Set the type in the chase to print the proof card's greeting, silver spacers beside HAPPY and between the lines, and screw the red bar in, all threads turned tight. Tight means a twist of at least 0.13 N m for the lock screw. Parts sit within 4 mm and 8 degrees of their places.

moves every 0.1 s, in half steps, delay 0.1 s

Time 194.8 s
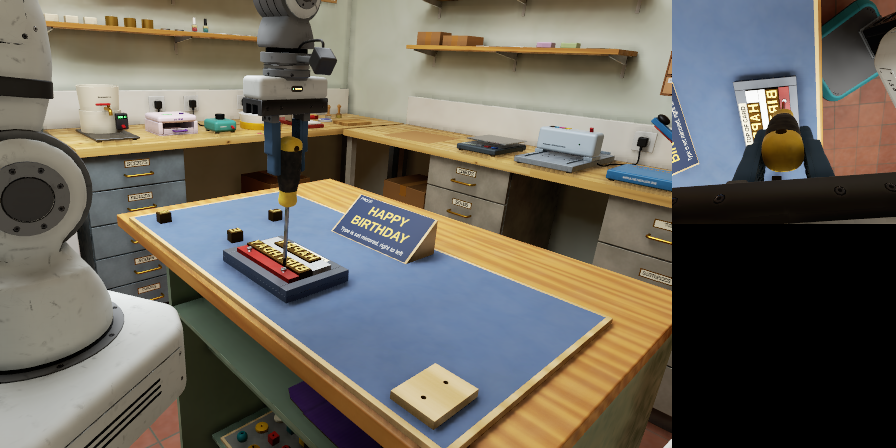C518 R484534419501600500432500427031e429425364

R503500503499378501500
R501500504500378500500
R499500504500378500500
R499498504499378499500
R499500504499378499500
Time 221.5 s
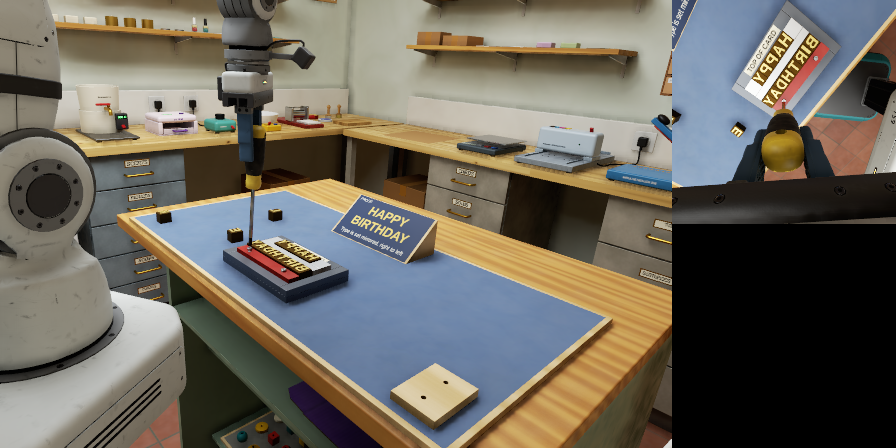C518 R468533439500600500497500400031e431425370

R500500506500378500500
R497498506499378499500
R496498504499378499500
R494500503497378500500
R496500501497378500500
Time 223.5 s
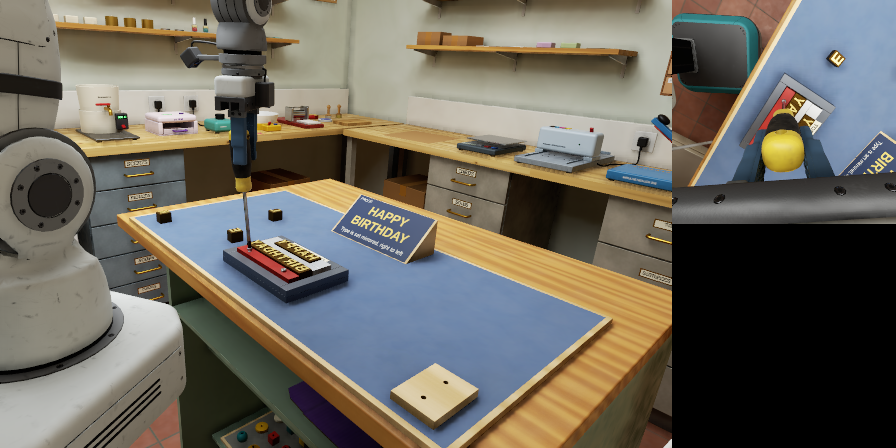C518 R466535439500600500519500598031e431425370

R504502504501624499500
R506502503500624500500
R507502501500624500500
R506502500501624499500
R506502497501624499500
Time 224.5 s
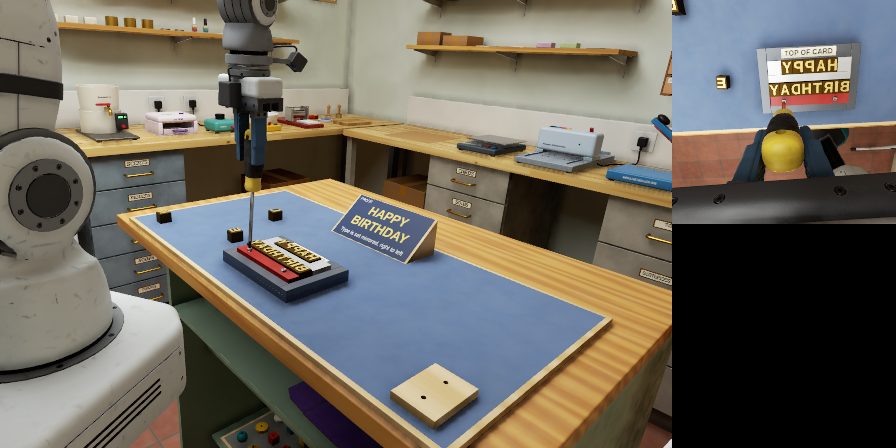C518 R468535439500600500568500427031e431426371

R500502494500624500500
R500502494500624500500
R499502496500624500500
R499502496500624500500
R496502496500624500500
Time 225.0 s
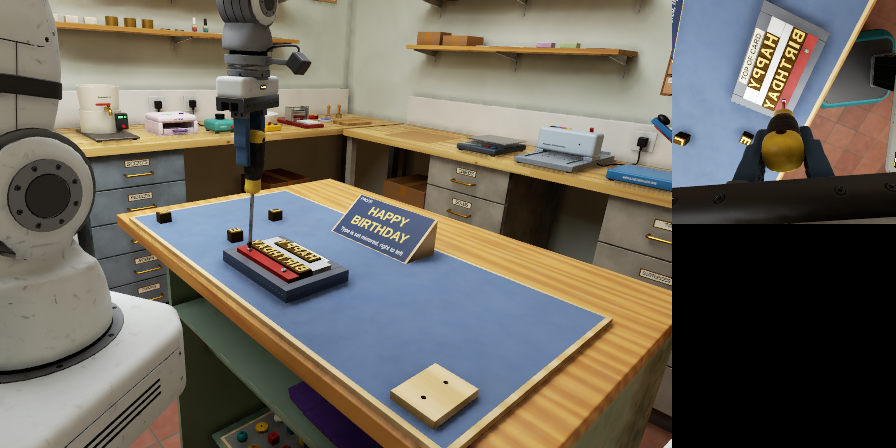C518 R468535438500600500455500411031e431425370

R494502497500624500500
R494502497500624500500
R494502500500624500500
R494500500500616500500
R497494500500574500500
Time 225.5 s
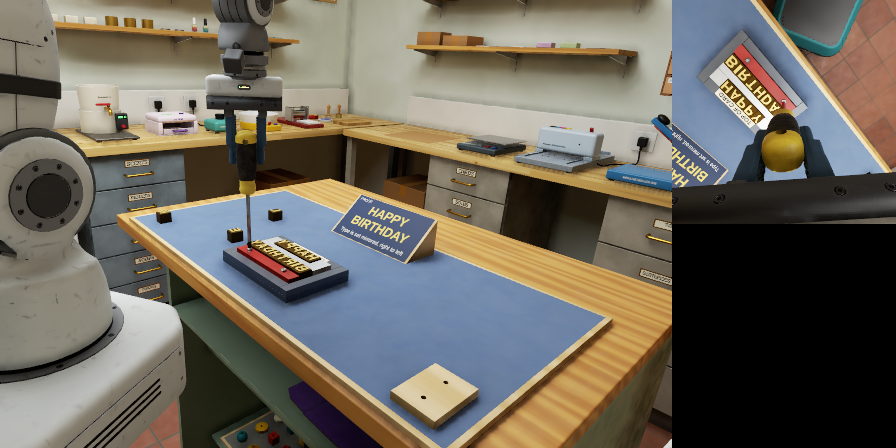C518 R467535438500600500400500501031e430425369

R500488500500520500500
R501488499500456500500
R504494499500406500500
R506498500500382500500
R504498501499378499500
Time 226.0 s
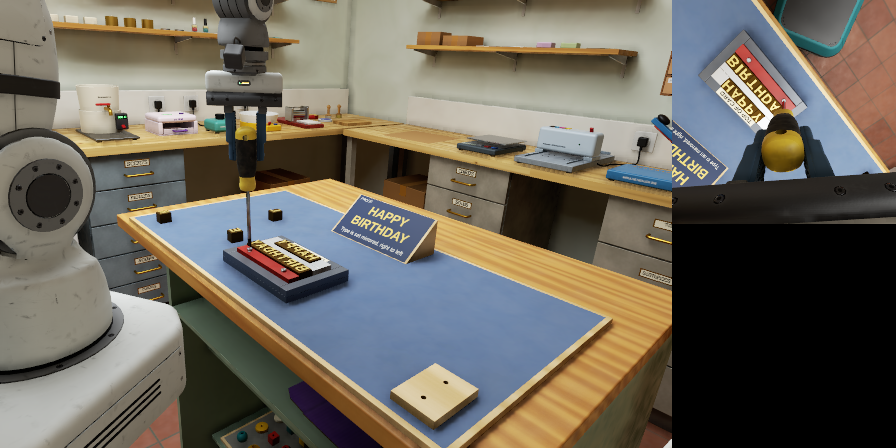C518 R467534438500600500402500478031e430425369

R504500501499378499500
R504500501497378500500
R504500504499378501500
R503498506500378500500
R501498504500378500500
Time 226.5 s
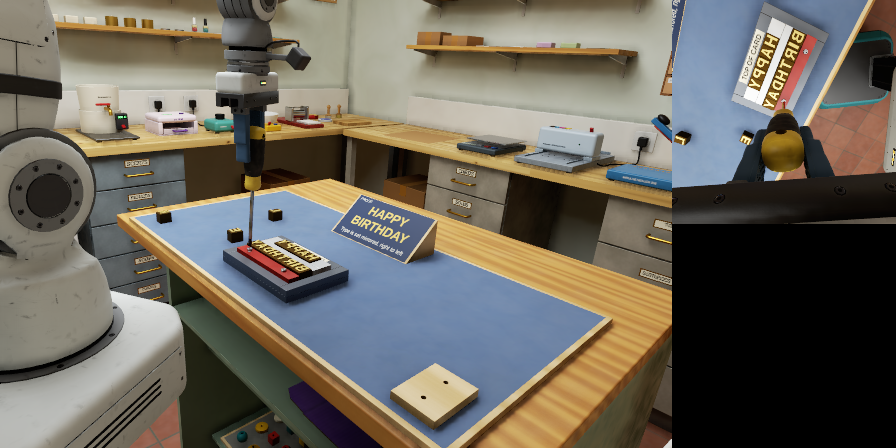C518 R468534438500600500475500403031e430425369

R501500504499378499500
R500500506499378499500
R497500506499378501500
R496500504499378501500
R497500503500378500500
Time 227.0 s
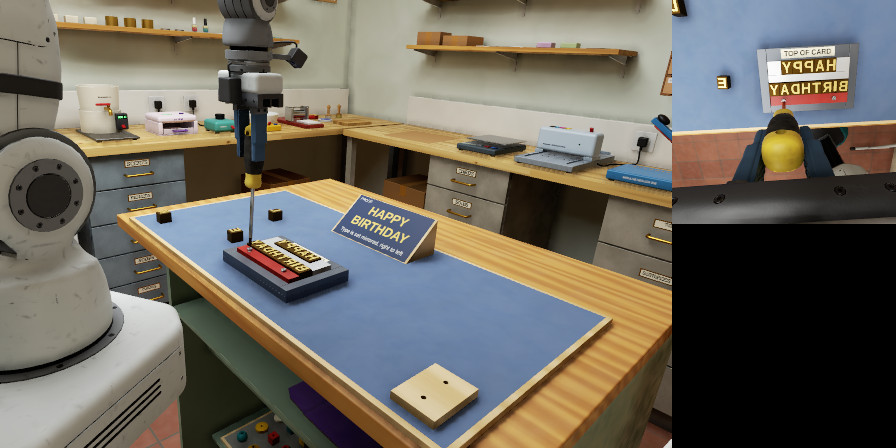C518 R468534440500600500568500426031e431425370

R496498501499378499500
R494498500499378499500
R494500500500378500500
R494500500500378500500
R496498499500378500500
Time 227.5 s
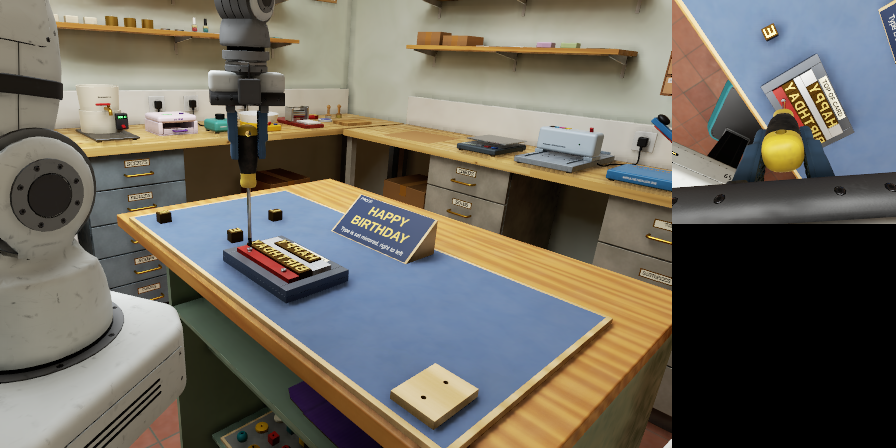C518 R467534440500600500593500538031e431425371

R496498496499378499500
R496500496499378499500
R497500497500386500500
R499506499500426500500
R500512497
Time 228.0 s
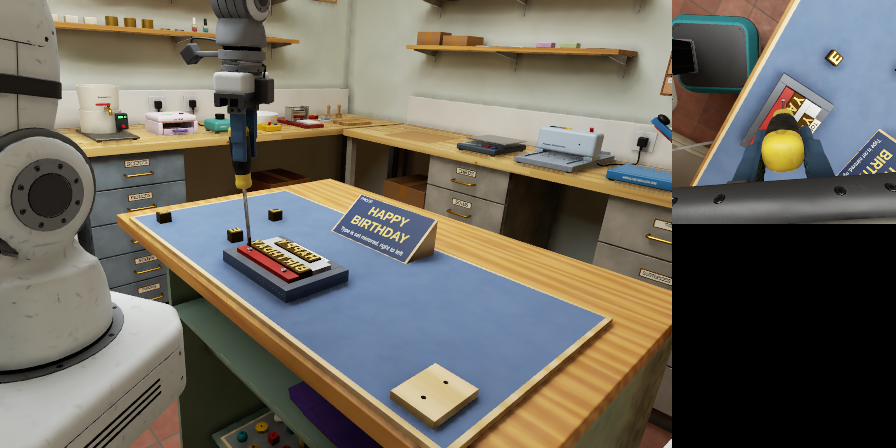C518 R466534439500600500513500599031e430425370

R500510500500494500500
hold
R500502500
hold
R500502500500510500500
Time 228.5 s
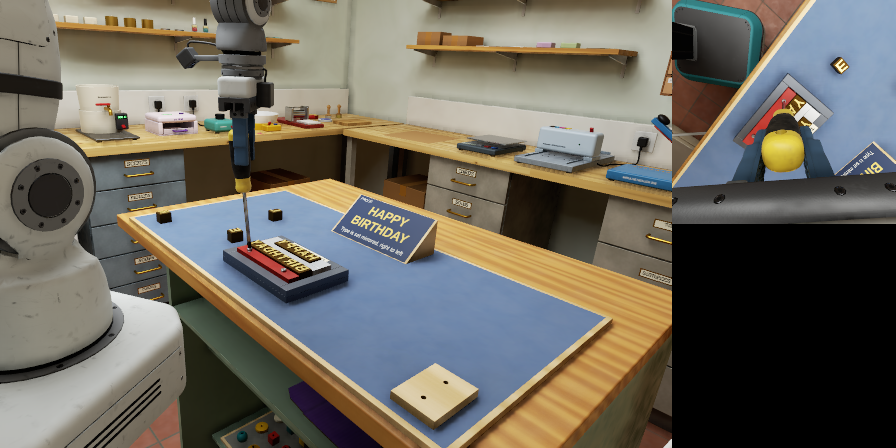C518 R466535439500600500507500600031e431425370

R501502501500550500500
R503502503500594500500
R504502504501618501500
R504502504500624500500
R506502503501624499500
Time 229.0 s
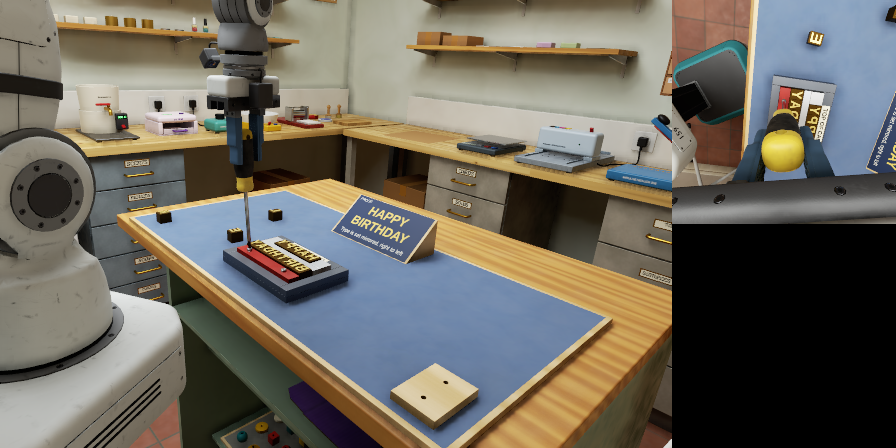C518 R467535440500600500567500574031e431425371

R504502501501624499500
R506502500501624499500
R507502499500624500500
R507502499500624500500
R506502497501626499500
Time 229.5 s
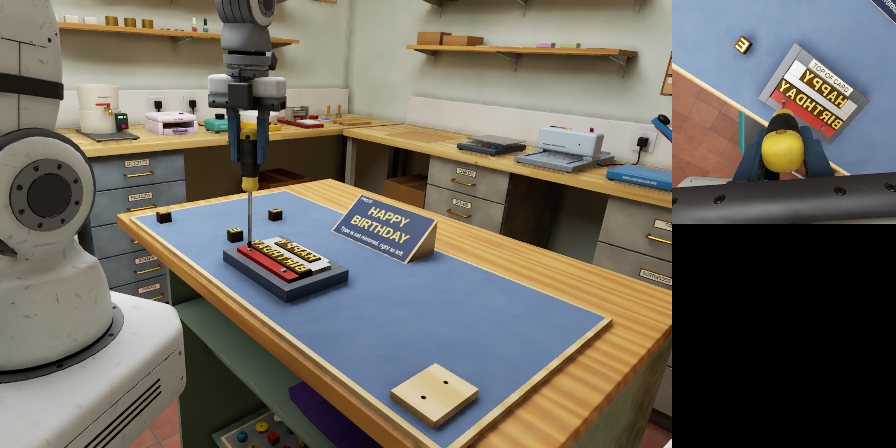C518 R468535440500600500596500473031e431426371

R504502496501626499500
R503502494501624499500
R503502494500624500500
R501502496500624500500
R500502494500624500500
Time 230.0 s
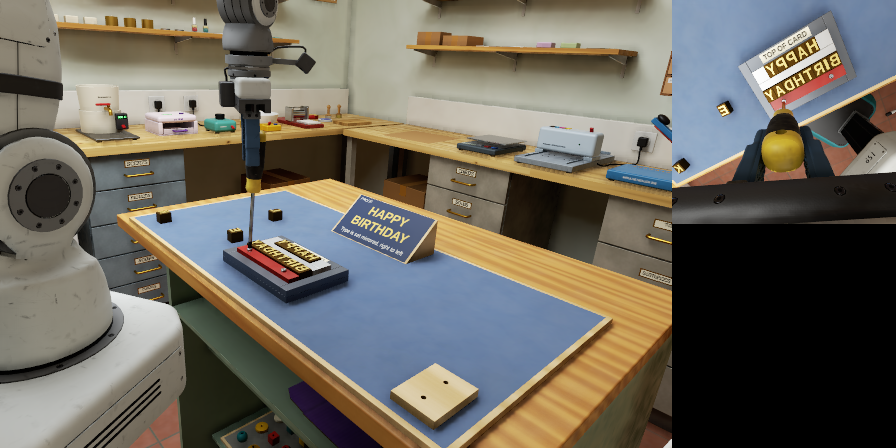C518 R468535439500600500530500404031e431426371

R499502496500624500500
R497502494500624500500
R496502496500624500500
R496502496500624500500
R496502499500624500500
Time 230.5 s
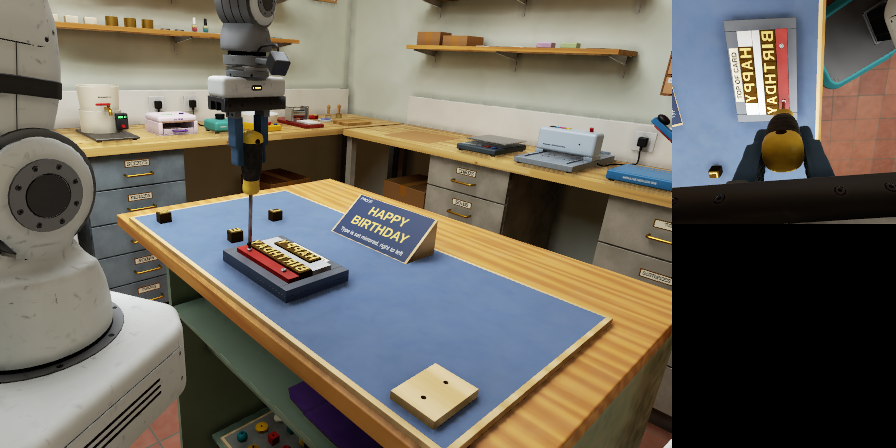C518 R468535438500600500420500440031e431425370

R494502500500622500500
R494500500500614500500
R497494500500574500500
R500488500500522500500
R501488499500456500500
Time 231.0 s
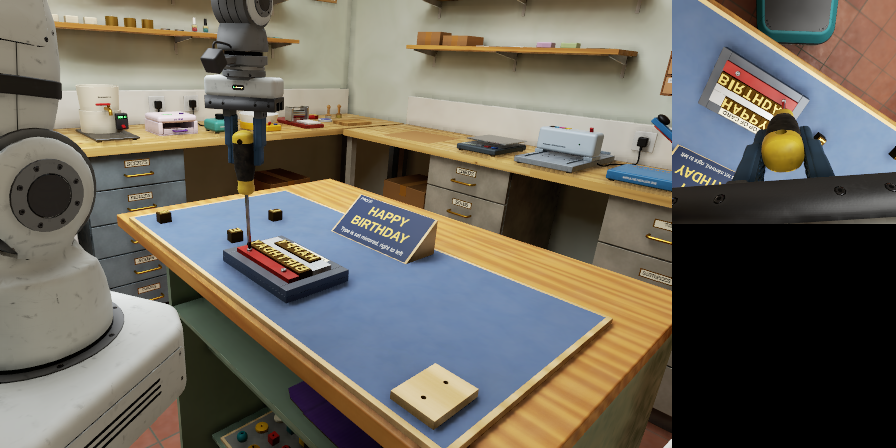C518 R467535438500600500402500522031e430425369

R503494497500406500500
R506498500499382499500
R506498503499378499500
R504500501499378501500
R504500501499378501500
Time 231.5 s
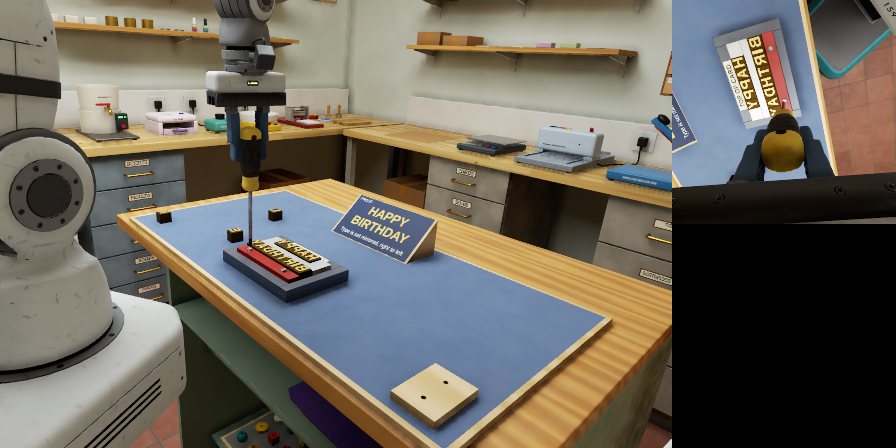C518 R468534438501600500421500439031e430425369

R504500504500378500500
R503500506500378500500
R501498504499378499500
R501498504499378499500
R499500504500378500500
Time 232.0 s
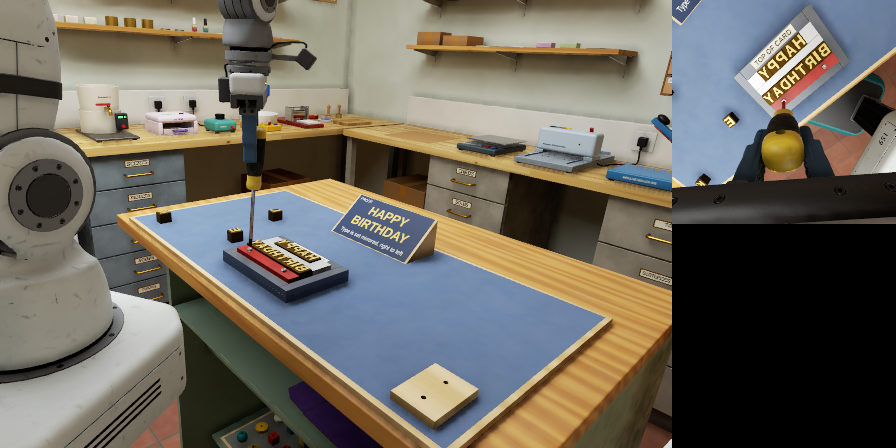C518 R469534439500600500508500400031e431425370

R497500506499378501500
R497500506499378499500
R496498504499378499500
R494498500500378500500
R494498500500378500500
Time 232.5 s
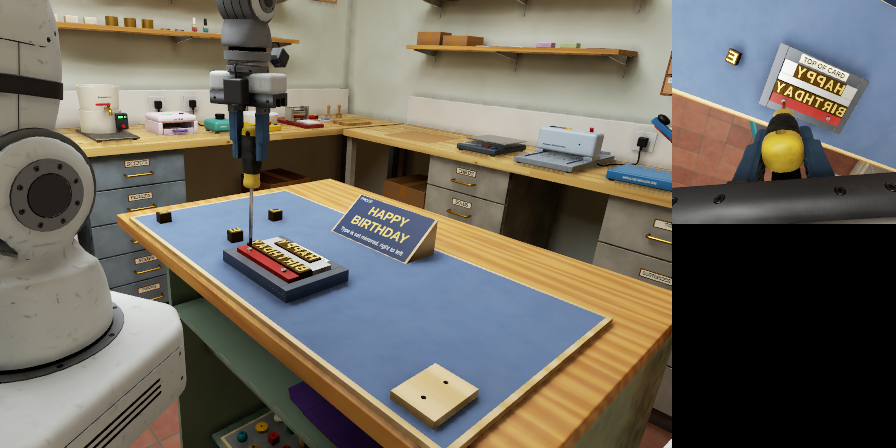C518 R468534440500600500593500462031e431425371

R494500500499378499500
R494500500499378499500
R496500499497378500500
R497500497499378501500
R499500496500376500500
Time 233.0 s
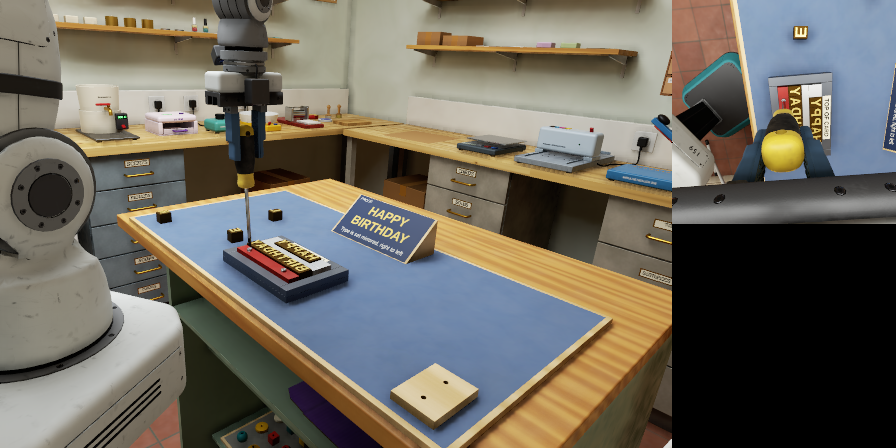C518 R466534440500600500567500574031e431425370

R497500494500386500500
R499506496500428500500
R499512499500472500500
R500510500
hold
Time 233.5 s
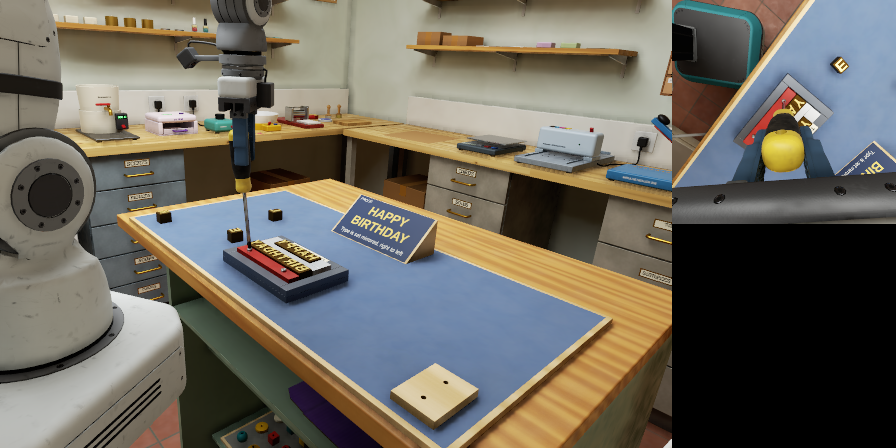C518 R466535439500600500508500600031e431425370

R500502500500500500500
hold
R500502500500508500500
R501502501500550500500
R501502504500594500500
R504502504500618500500
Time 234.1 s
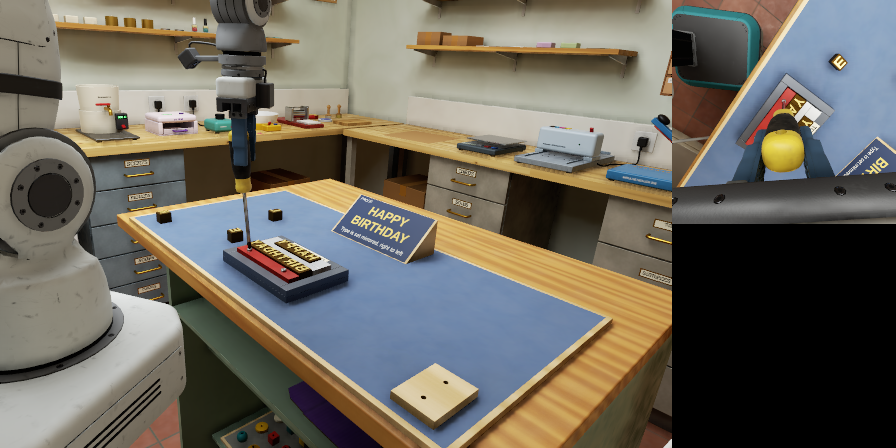C518 R466535439500600500521500598031e431425370

R504502504501624499500
R506502503501624499500
R507502501500624500500
R506502500500624500500
R507502499501624499500
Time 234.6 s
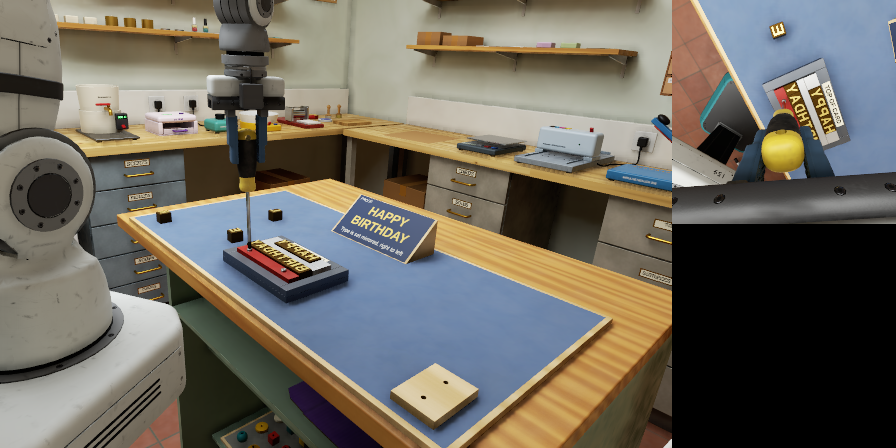C518 R467535440500600500596500528031e431426372

R506502497501624499500
R506502497500624500500
R504502496500624500500
R503502494501624499500
R500502494501624499500
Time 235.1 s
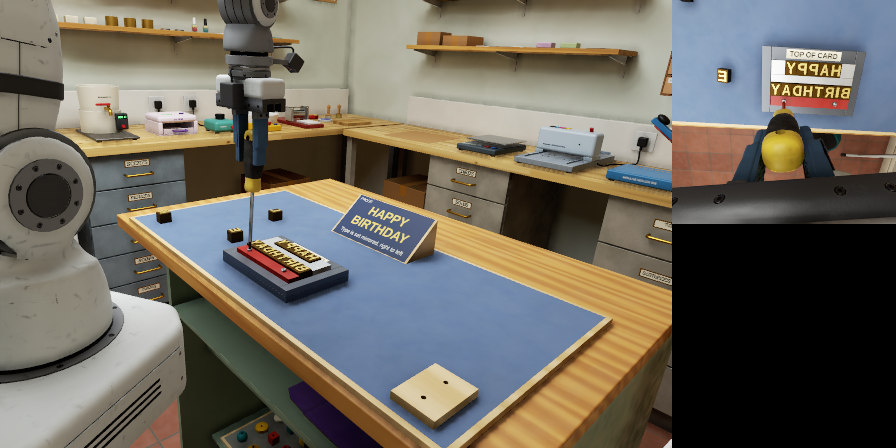C518 R468535440500600500576500435031e432426371

R501502496500626500500
R501502496500626500500
R499502496500624500500
R497502494500624500500
R496502496500624500500
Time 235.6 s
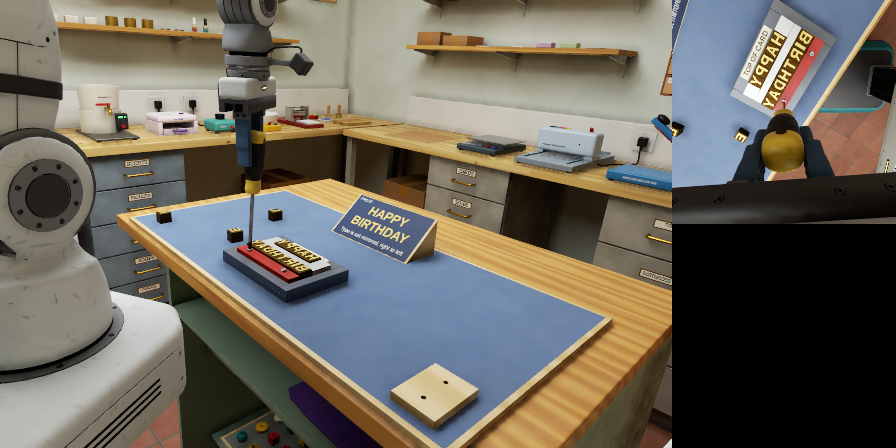C518 R468535438500600500475500403031e431425370

R496502496500624500500
R496502499500624500500
R496502499500624500500
R494500500500616500500
R497494500500574500500
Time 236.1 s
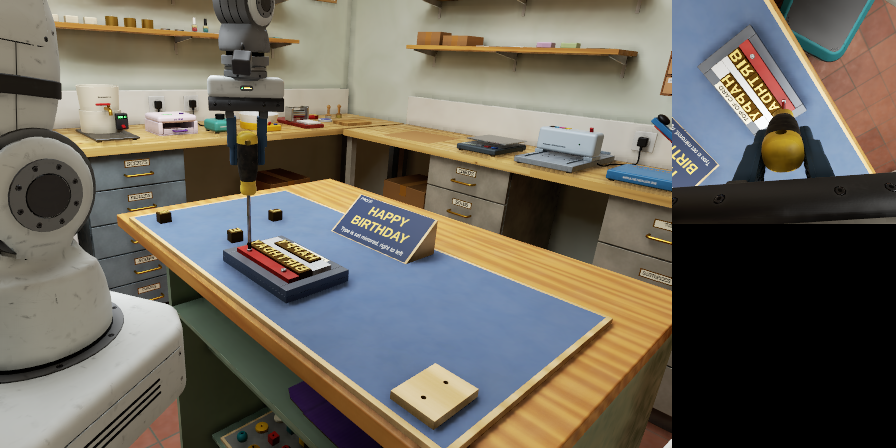C518 R467536438500600500402500479031e431425370

R500488500500520500500
R501488499500456500500
R503494500500408500500
R506498500499384499500
R507500501499378499500
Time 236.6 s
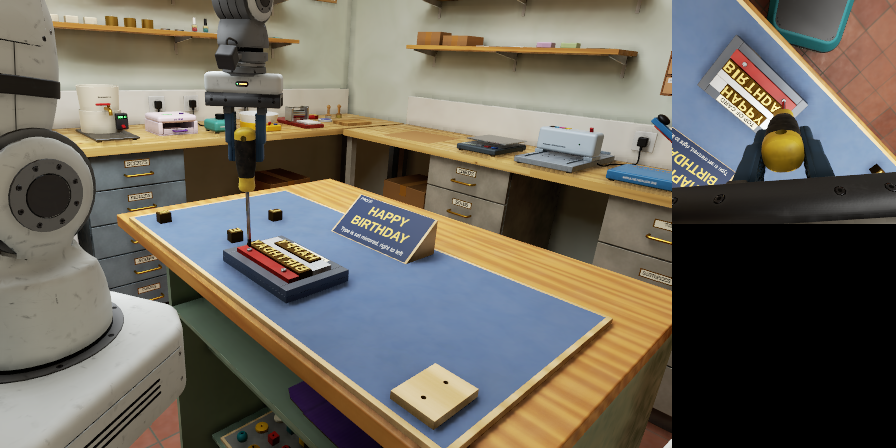C518 R467534438500600500401500490031e430425369

R504500501500378500500
R503498503499378501500
R503498503497378500500
R503500503499378499500
R501500504500378500500
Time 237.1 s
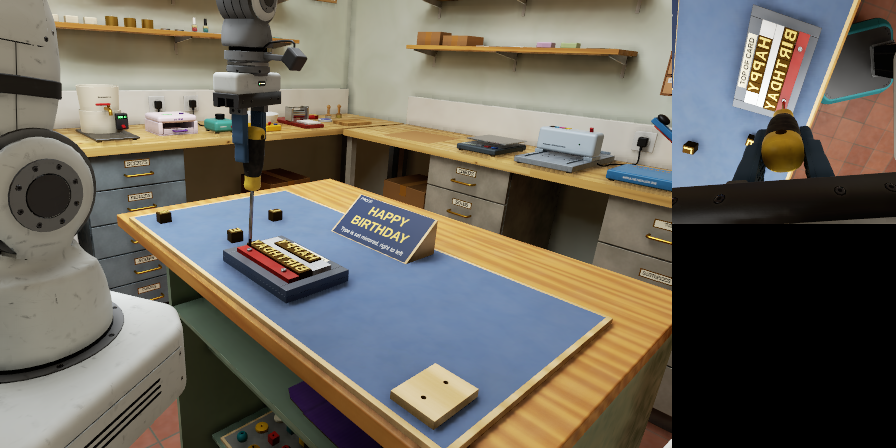C518 R468534438500600500454500411031e431425370

R500500506500378500500
R500500506499378501500
R499498504497378500500
R499498504499378499500
R496500504500376500500
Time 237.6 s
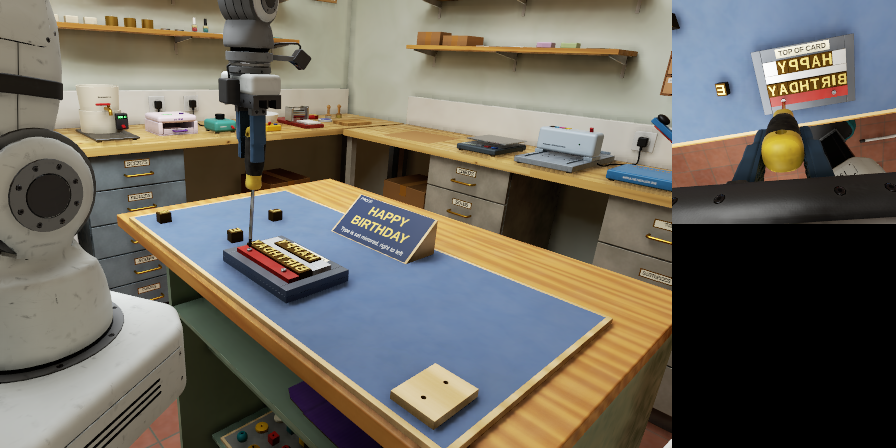C518 R468534439500600500567500426031e431425371

R494500503500376500500
R494500500500378500500
R494498500500378500500
R494498500499378499500
R496498499499378499500
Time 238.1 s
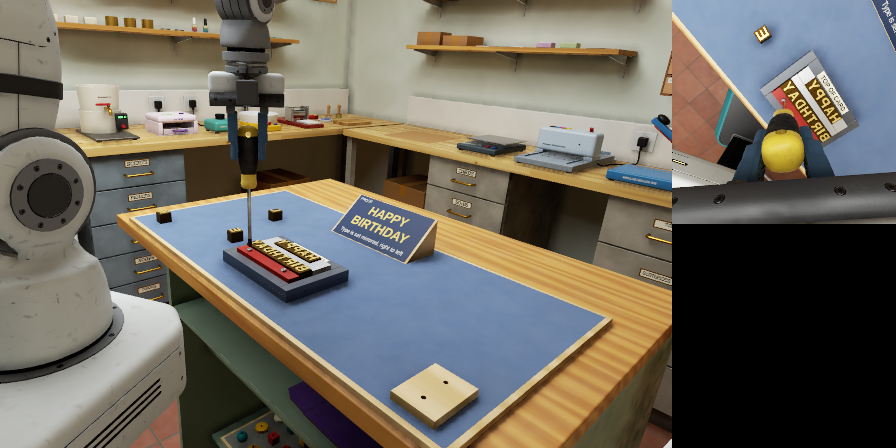C518 R467534440500600500599500517031e431425371

R496500496500378500500
R497500494500378500500
R499500496499386499500
R499506499499426499500
R499512499
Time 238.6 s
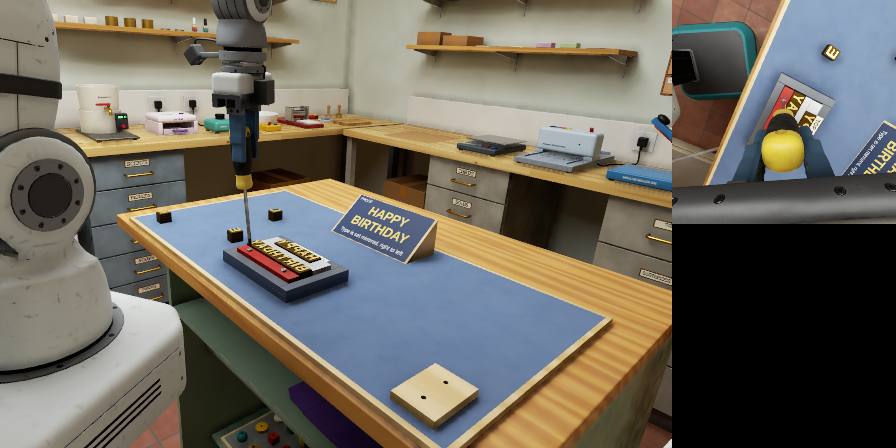C518 R466534439500600500520500598031e430425370

R500510500
R500504500500500500500
hold
hold
R501502501501548501500
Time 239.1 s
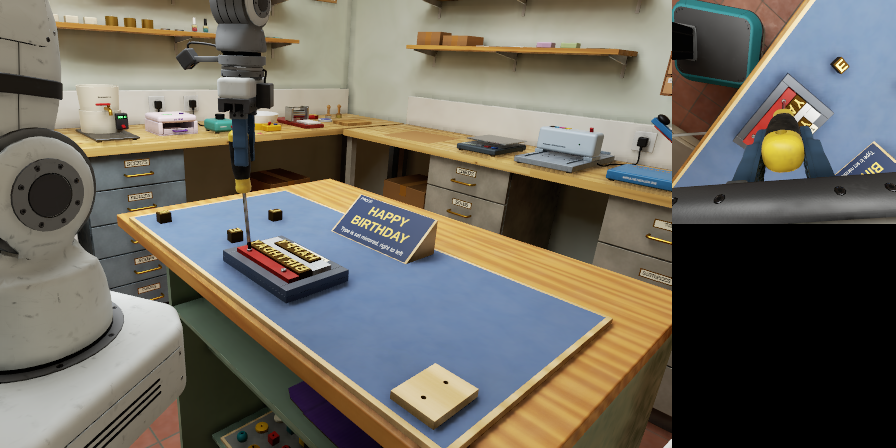C518 R466536439500600500508500600031e431425371

R503502503501598501500
R504502504500620500500
R504502504500622500500
R506502503501622499500
R504502501501622499500
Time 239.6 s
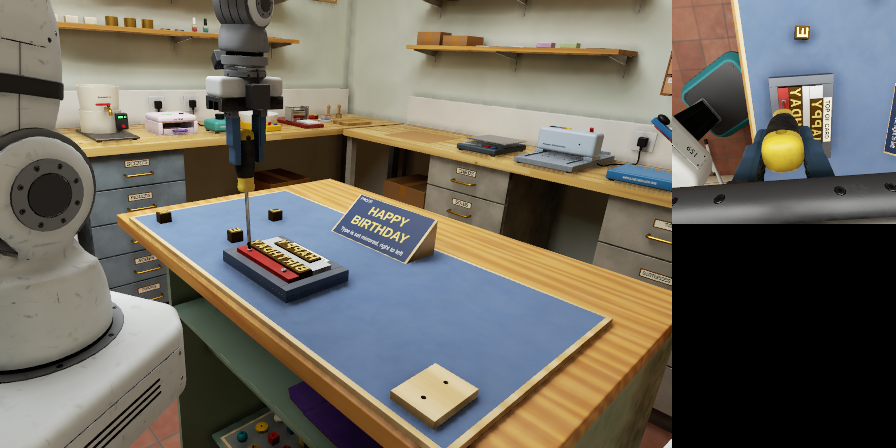C518 R467536440500600500574500567031e431426371

R506502500501622499500
R506502500500622500500
R507502499500622500500
R506502497501622499500
R504502496501622499500
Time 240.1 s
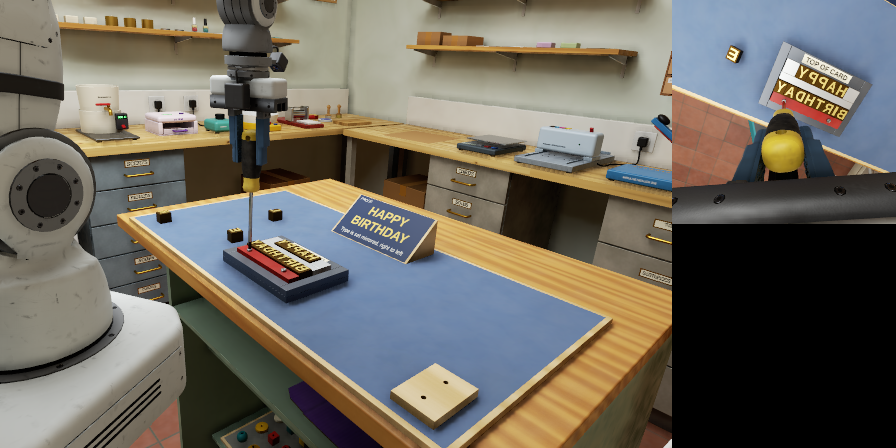C518 R468536440500600500590500456031e432426372

R504502496501622499500
R503502494500622500500
R501502496500616500500
R501502496500576500500
R501502499500532500500
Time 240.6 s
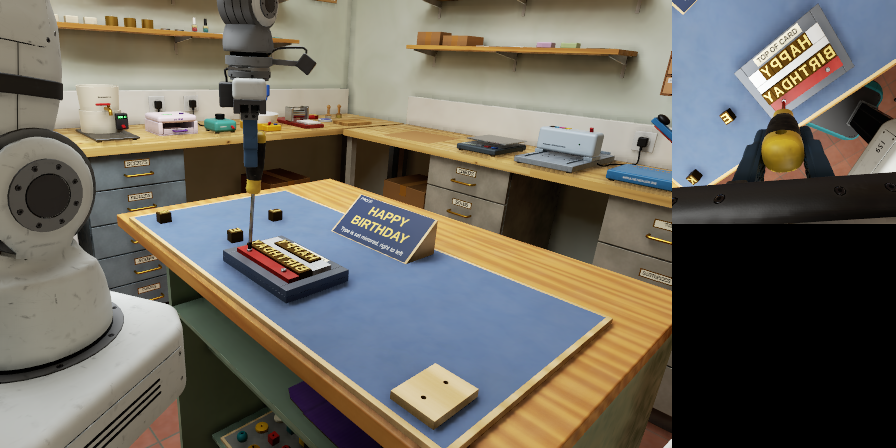C518 R468536439500600500516500401031e431426371

hold
hold
R500500500499490499506
R501498501499480499500
R501492501500484500500
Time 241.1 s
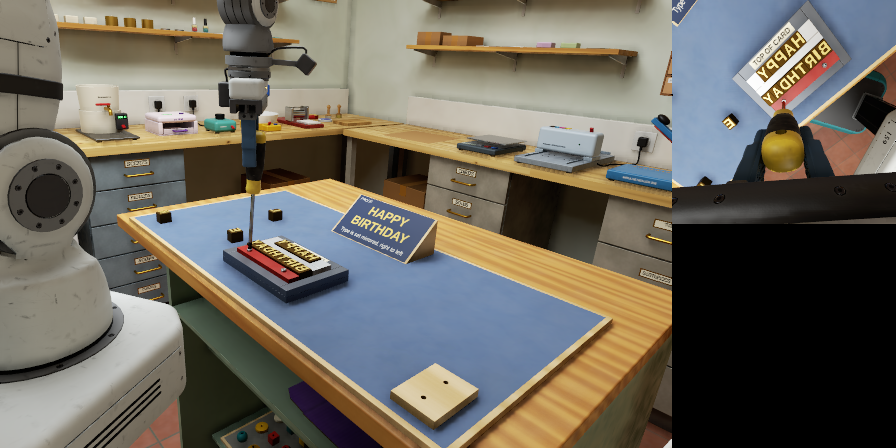C518 R468536439500600500508500400031e431426371

R501486499
R501480499
R504476499500498500500
R520474494499494501500
R538474487499486504500
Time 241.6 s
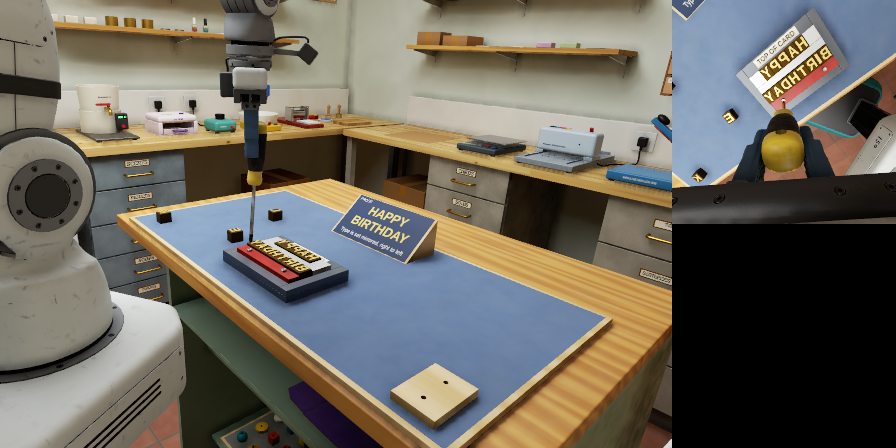C518 R469531439500600500514500401031e430425369

R562482480496464513500
R579492474493444518500
R587504471487432521500
R587512468485428521500
R587518465482426521500
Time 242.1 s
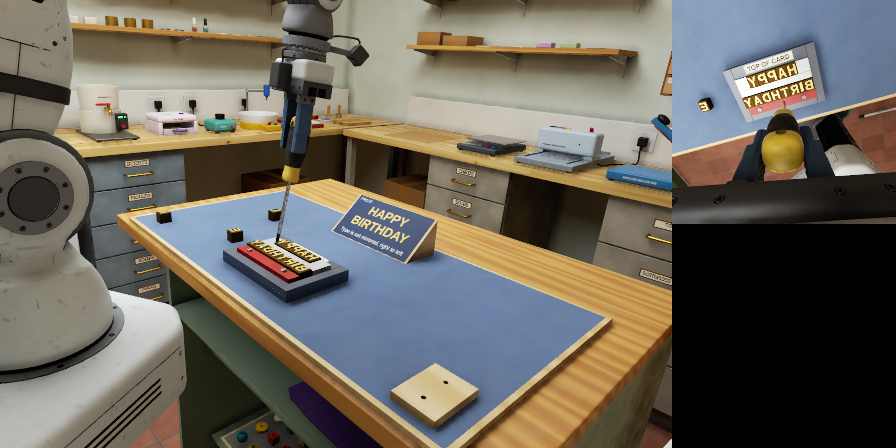C518 R487529432487599491554500416031e438427375

R590522465479424519500
R592526467478424514500
R592528467475424512500
R593528465473424507500
R594530466472424506500
